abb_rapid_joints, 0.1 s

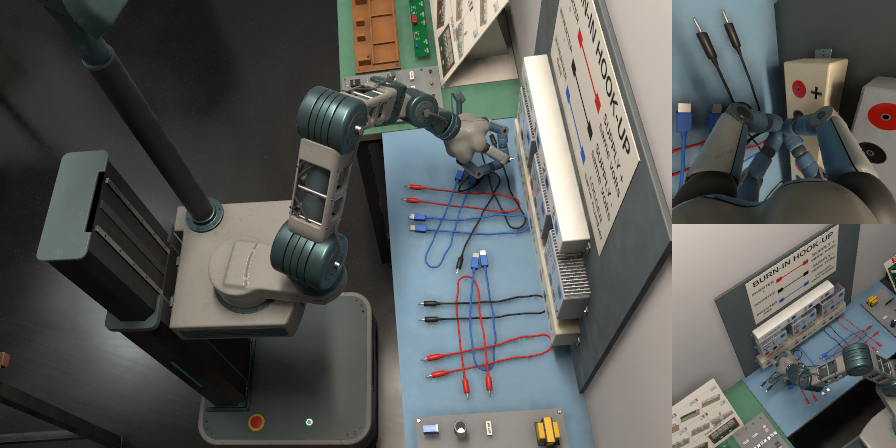R joints 9 -72 30 110 40 15 91, 610 266 96, 68 -3 -73, 49 -73 48, 5, tips 0 -15 152, 8 0 150, 0 9 150, -12 0 152. Torso joints 529. Base. Camera 469 -580 1377, -15 48 -87, 99 3 -16
MoveAbsJ [8.9,-71.6,29.6,110.4,39.7,14.7,91.0], vmax, fine, tool0;
g_MoveTo 4.9;
Set_thumb [0.0,-14.9,152.2];
Set_index [8.1,0.0,149.5];
Set_middle [0.0,9.0,150.0];
Set_ring [-12.2,0.0,152.3];
Set_torso [528.7];
Set_base [0.0,0.0,0.0];

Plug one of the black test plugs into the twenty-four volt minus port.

MoveAbsJ [8.9,-70.3,29.7,109.0,38.4,15.5,89.7], vmax, fine, tool0;
g_MoveTo 0.0;
Set_thumb [0.0,3.1,140.5];
Set_index [-15.6,0.0,130.0];
Set_middle [0.0,-15.5,130.1];
Set_ring [17.8,0.0,128.3];
Set_base [0.1,0.0,0.0];
